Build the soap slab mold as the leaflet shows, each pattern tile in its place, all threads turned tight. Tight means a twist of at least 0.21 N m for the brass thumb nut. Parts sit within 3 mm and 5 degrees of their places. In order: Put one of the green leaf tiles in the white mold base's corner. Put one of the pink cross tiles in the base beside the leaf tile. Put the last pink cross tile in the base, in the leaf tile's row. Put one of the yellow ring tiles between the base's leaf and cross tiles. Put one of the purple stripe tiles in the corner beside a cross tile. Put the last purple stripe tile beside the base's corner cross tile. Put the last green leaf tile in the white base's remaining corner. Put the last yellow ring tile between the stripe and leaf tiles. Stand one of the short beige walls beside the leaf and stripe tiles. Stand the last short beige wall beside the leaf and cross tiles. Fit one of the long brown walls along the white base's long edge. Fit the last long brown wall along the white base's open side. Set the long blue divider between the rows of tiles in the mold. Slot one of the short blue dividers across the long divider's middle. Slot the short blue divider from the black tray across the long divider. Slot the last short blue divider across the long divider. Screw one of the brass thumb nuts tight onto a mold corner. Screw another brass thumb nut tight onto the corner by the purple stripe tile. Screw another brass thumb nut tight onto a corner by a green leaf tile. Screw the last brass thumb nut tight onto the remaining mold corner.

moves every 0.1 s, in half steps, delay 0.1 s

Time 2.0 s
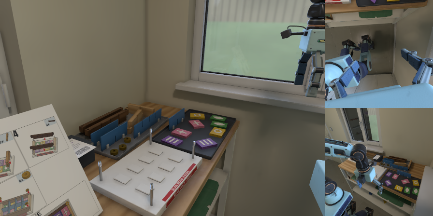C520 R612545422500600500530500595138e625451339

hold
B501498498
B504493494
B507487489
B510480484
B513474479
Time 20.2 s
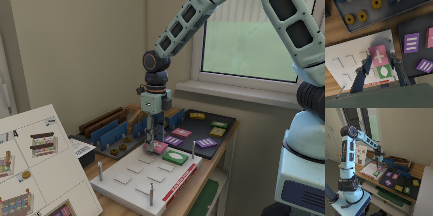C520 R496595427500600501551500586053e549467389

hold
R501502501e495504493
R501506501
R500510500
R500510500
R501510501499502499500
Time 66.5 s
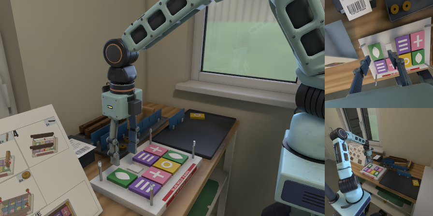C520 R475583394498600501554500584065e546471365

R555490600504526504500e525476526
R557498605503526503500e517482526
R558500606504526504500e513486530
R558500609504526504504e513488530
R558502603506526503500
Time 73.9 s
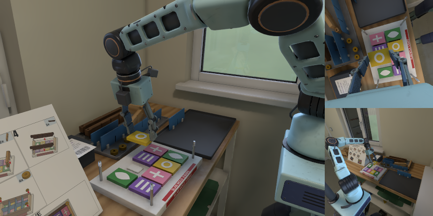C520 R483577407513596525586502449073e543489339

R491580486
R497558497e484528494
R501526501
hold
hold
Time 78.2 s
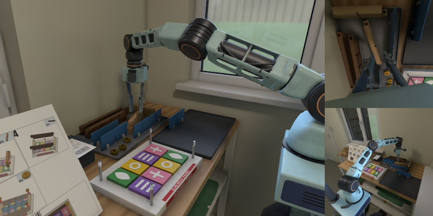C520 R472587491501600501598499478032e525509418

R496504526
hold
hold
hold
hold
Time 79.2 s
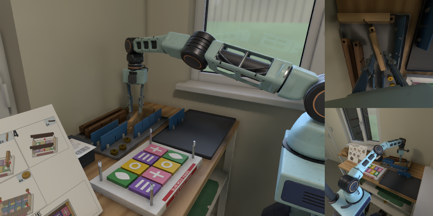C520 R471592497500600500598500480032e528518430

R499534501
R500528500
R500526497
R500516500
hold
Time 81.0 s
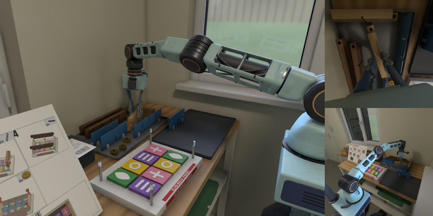C520 R470595497500600500598500480020e528520430

R502406450500486500500
R504432412501472499500e482410398
R505462386501466499500e483414375
R506484376500464497500e495426377
R509494373500464497500
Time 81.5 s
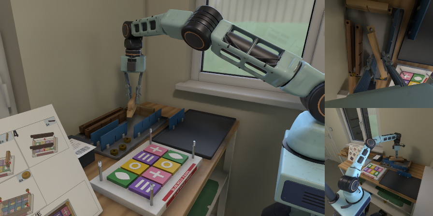C520 R471574480499600501600501497020e527499411

R508492375500464497500
R509490373499464499500
R508492375499464499500
R506492374499464499500e533460422
R505492375500464497500
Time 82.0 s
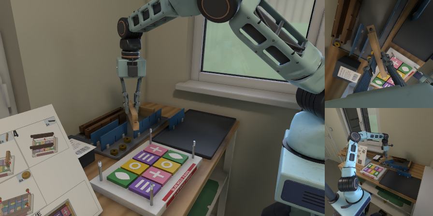C520 R473572446499600501595501531020e533481384

R505492378500464497500
R506492376499464499500
R508490378499464499500
R508490375499464499500
R506492376499464499500e540480453
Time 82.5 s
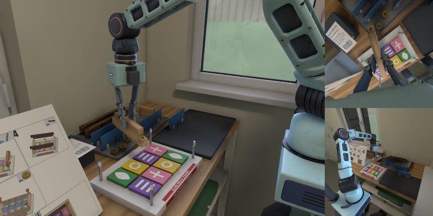C520 R474570411500600501579500562020e545472366

R506494376500464500500e539486454
R506500379500464500500e533490460
R506510392499468499500
R504528433499480499500
R501538474
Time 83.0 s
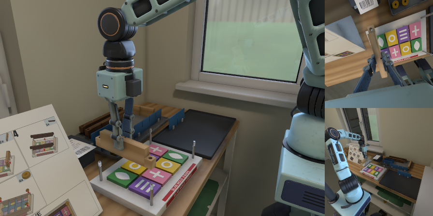C520 R476570379500600501554499584020e554468355

R501526496
hold
hold
hold
R500500500
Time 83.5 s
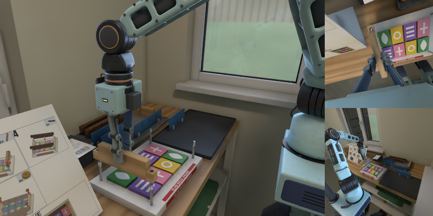C520 R476575375500600501552499586020e553469354

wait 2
R500502500
R500506500
R500508500
R501510501499502501500
R500510503
R499508501
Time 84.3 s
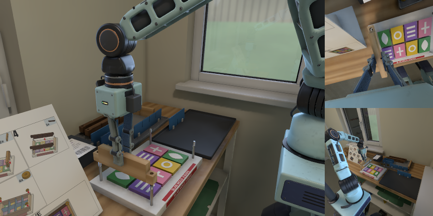C520 R476577375500600500552500585020e553470353

R500508500
R499510499501500499500
R497510500501500496500
R496508499503500494500
R496508499501500496500
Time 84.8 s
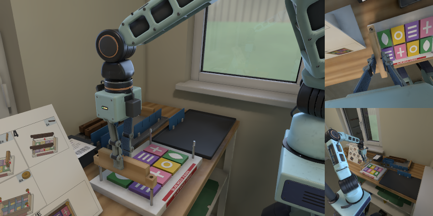C520 R476580375501600501552499585020e551472353

R499510499
R499510499
R499510499
R499510499
R499510499
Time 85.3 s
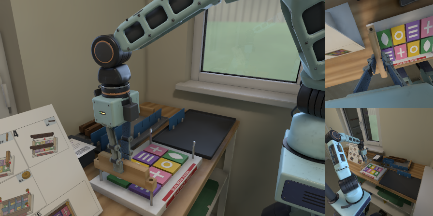C520 R476583375503600501552497585020e549474352

R497508500
hold
hold
hold
R499512499499500504500
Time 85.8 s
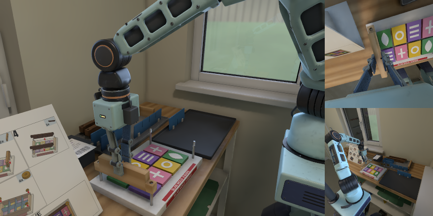C520 R476584375504600501552497585020e548474352

R501526499498500509500
R500534497
R499532499
R499526499
R500520497
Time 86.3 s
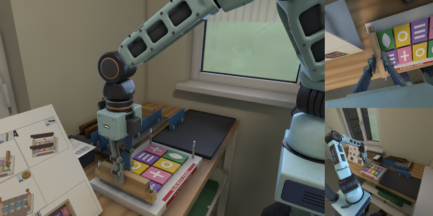C520 R476592376500600501552499585020e547475352

R500516497
R499514499
hold
R500502497
hold
hold
R500500500
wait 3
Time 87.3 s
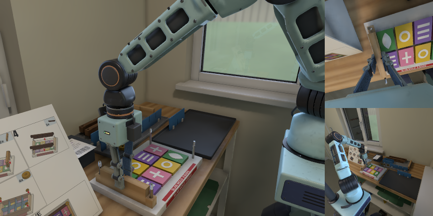C520 R476595376500600500552500585020e546476352

R500500500500500500510
R500500500500500500508
hold
hold
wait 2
R499480499
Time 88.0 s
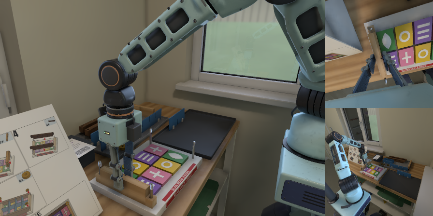C520 R476595376500600500552500585028e546476352

R499456501499500501500
R500436524500500503500
R500430551502500504500
R497456584503500505500
R497490608505498507500
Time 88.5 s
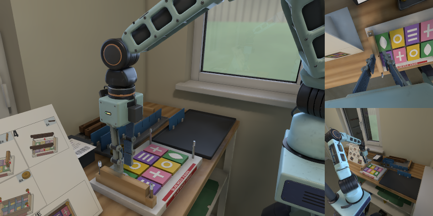C520 R476582381498600501552501585028e551470356

R496506621505498507500e484500539
R499506618505498507500
R499506618506498508500
R499506618506498508503
R498504619506498508500
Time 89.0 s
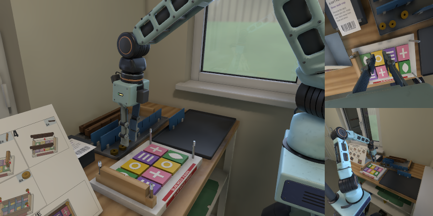C520 R475582412491600505550500586028e547470368

R498504616506498508500
R499506618506498508500e479514554
R499506618503500508500e479518556
R496504618505500510500
R498504619506498508500
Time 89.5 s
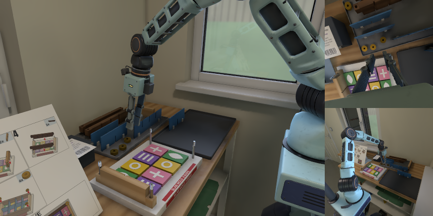C520 R475583445484598508549500587031e541473384

R498504616506498508500
R498506616505498510500
R498506619505498510500
R499506618506498508500
R498504616506498508500e492538571
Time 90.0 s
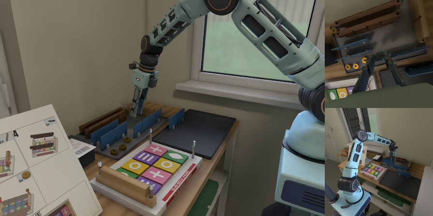C520 R475585477477597512547500588031e538480404

R499504618505500510500e495544574
R499504620505500510500
R498504619505498510500
R498504613505498510500
R500506605505498510500
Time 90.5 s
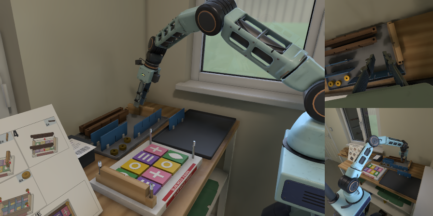C520 R475586510470594515546500589031e538493427

R500504581505500507500
R499502552503500505500
R497498524
hold
R499500499
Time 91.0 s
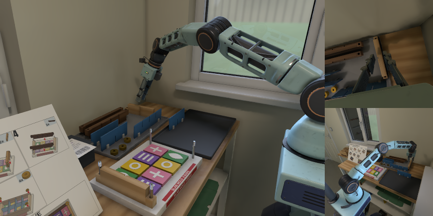C520 R475587529465592517545500590031e542506441

hold
hold
R499516499
R500530497503500500500
R503536497
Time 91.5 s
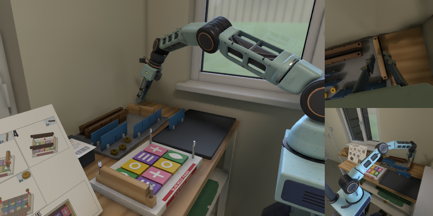C520 R475588529465592517545500589031e542506441

R501528499
R501528499
R500528500
R500524500
R501520501
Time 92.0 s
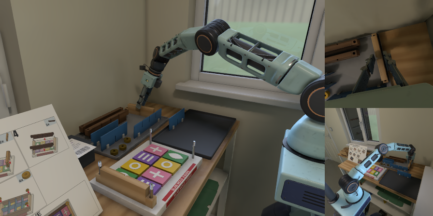C520 R475597528465592518545499590031e540508441

R500512500
hold
R500500500
R500500500500500500480
hold
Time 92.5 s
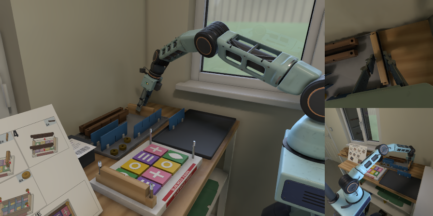C520 R475600528465592518545499590030e540510442

hold
hold
hold
hold
R500478500
R501450499e499480489
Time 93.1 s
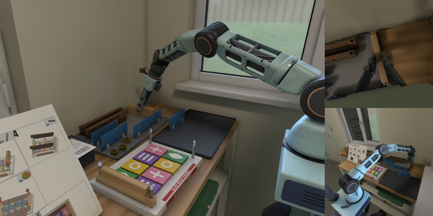C520 R475600528465592518545499589020e540510442

R501414496
R504396487
R515406457
R527428422500502500500
R534458396
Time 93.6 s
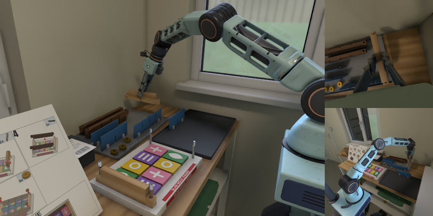C520 R477577522464592519545499589020e542497435

R538480389499502499500
R542492384497504497500e526420411
R541494386e531432415
R541494383499502499500
R542492384499502499500
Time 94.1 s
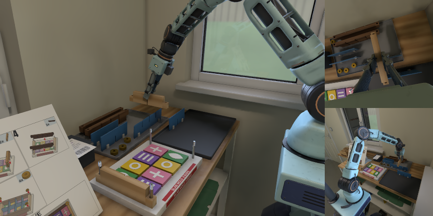C520 R488572491465591520548499588020e550471410

R542492384499502499500
R541492386500502497500
R541492386499504499500
R541492386
R541492389499502499500
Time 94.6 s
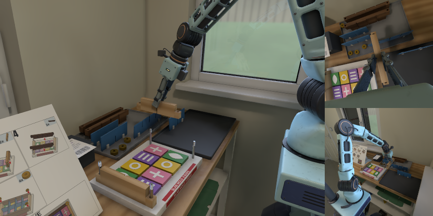C520 R499570459465591521550499587020e568456391

R539494387
R540500390499504499500
R533510403
R519526439
R509536475
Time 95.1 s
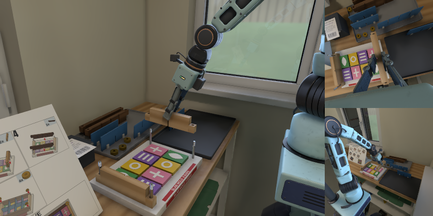C520 R509571431465591521552500586020e591449385

R503526494
hold
hold
hold
hold
hold
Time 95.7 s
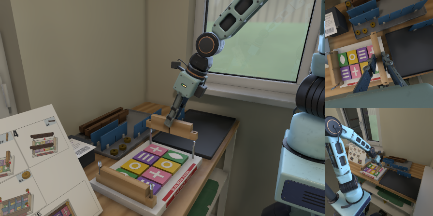C520 R509575430466591521552500585020e588450384

hold
R501502501
R503506503501500499500
R503510503
R501512501
R501512501
R500510500
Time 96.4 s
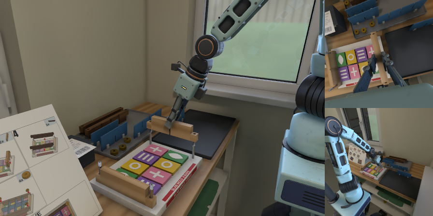C520 R510577430466592522552499585020e586450383

R500510500499500501500
R503510500497500506500
R504508501499500507500
R503508503
R501510501
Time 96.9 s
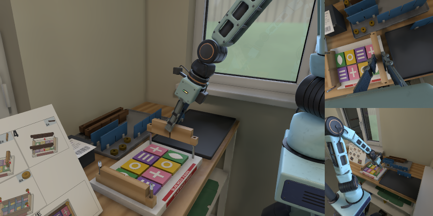C520 R510580430463591521552501585020e585450384

R500512500
R500512500
R501510501
R501508501
hold
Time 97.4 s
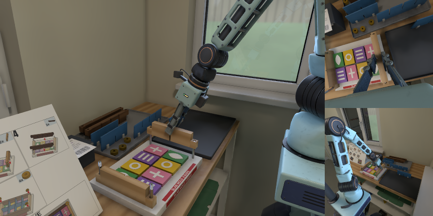C520 R510583430463591521552502585020e582451385

R500502500
hold
hold
R499514501501500496500
R496526502501500493500
R496534502
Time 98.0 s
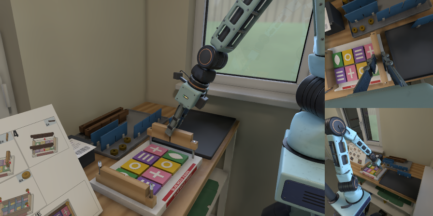C520 R510585430464591521552501585020e580452385

R499532501501500499500
R500524503
R500518503
R500514503
R499514501
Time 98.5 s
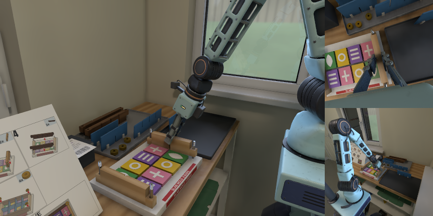C520 R510593430466592522552499585020e573454390

hold
hold
hold
R500500500500500500500
hold
